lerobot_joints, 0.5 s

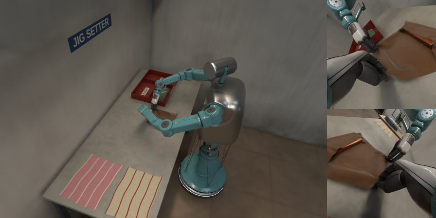R joints 78 24 -86 66 105 -54 -55, 554 -73 41, 0 0 -100, 10 100 0, 0, tips 17 47 121, 21 59 125, 4 56 124. L joints 73 24 -76 66 97 -58 -53, 556 80 40, 0 1 -100, -12 99 1, 0, tips 15 -44 121, 21 -56 124, 4 -54 123. Torso joints 294. Base. Camera 117 1285 1292, 19 -73 -66, -95 -31 6
{"right_j1.pos": 77.9, "right_j2.pos": 24.4, "right_j3.pos": -85.9, "right_j4.pos": 65.6, "right_j5.pos": 105.2, "right_j6.pos": -54.0, "right_j7.pos": -55.1, "right_grip.pos": 0, "right_thumb_x.pos": 16.5, "right_thumb_y.pos": 46.9, "right_thumb_z.pos": 121.3, "right_index_x.pos": 20.9, "right_index_y.pos": 59.1, "right_index_z.pos": 125.5, "right_middle_x.pos": 4.5, "right_middle_y.pos": 56.4, "right_middle_z.pos": 124.2, "left_j1.pos": 72.9, "left_j2.pos": 24.5, "left_j3.pos": -76.4, "left_j4.pos": 65.8, "left_j5.pos": 97.0, "left_j6.pos": -58.5, "left_j7.pos": -53.2, "left_grip.pos": 0, "left_thumb_x.pos": 14.8, "left_thumb_y.pos": -43.7, "left_thumb_z.pos": 121.3, "left_index_x.pos": 21.3, "left_index_y.pos": -56.2, "left_index_z.pos": 124.1, "left_middle_x.pos": 4.0, "left_middle_y.pos": -54.2, "left_middle_z.pos": 122.8, "t1.pos": 294.5, "forward.pos": 0.0, "left.pos": 0.0, "turn_left.pos": 0.0}

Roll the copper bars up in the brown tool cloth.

{"right_j1.pos": 81.5, "right_j2.pos": 30.6, "right_j3.pos": -87.4, "right_j4.pos": 80.0, "right_j5.pos": 100.0, "right_j6.pos": -51.4, "right_j7.pos": -45.1, "right_grip.pos": 0, "right_thumb_x.pos": 17.6, "right_thumb_y.pos": 58.0, "right_thumb_z.pos": 116.2, "right_index_x.pos": 20.1, "right_index_y.pos": 45.9, "right_index_z.pos": 120.2, "right_middle_x.pos": 4.6, "right_middle_y.pos": 52.1, "right_middle_z.pos": 122.3, "left_j1.pos": 74.7, "left_j2.pos": 30.8, "left_j3.pos": -76.7, "left_j4.pos": 80.3, "left_j5.pos": 92.3, "left_j6.pos": -57.2, "left_j7.pos": -43.6, "left_grip.pos": 0, "left_thumb_x.pos": 16.8, "left_thumb_y.pos": -54.7, "left_thumb_z.pos": 116.5, "left_index_x.pos": 20.4, "left_index_y.pos": -45.8, "left_index_z.pos": 119.9, "left_middle_x.pos": 4.1, "left_middle_y.pos": -52.6, "left_middle_z.pos": 122.1, "t1.pos": 295.1, "forward.pos": 0.1, "left.pos": -0.1, "turn_left.pos": 0.0}
